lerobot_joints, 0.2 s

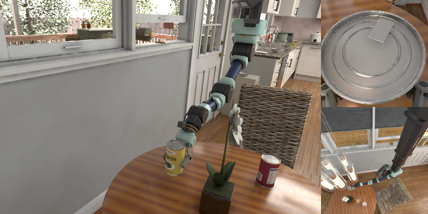R joints 18 53 40 0 -39 0, 756 -249 848, 77 -25 -59, -31 -95 0, 71. Torso joints 233. Base. Camera 1526 -132 1383, -90 -22 -37, -25 97 5
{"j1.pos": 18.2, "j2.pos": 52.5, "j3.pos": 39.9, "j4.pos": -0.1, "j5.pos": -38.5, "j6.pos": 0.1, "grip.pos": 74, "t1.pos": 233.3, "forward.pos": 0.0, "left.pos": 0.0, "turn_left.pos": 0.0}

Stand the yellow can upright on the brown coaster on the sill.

{"j1.pos": 18.2, "j2.pos": 52.8, "j3.pos": 38.8, "j4.pos": -0.2, "j5.pos": -37.6, "j6.pos": 0.2, "grip.pos": 59, "t1.pos": 258.0, "forward.pos": 0.0, "left.pos": 0.0, "turn_left.pos": 0.0}
